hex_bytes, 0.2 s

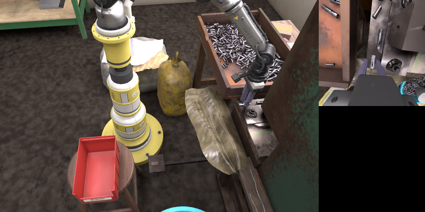R 344 736 611, 0 100 0, 15 0 -99, 24. Camera 1424, 0 78 62, 100 0 0

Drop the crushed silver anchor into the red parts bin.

7FD804841800800800B1A
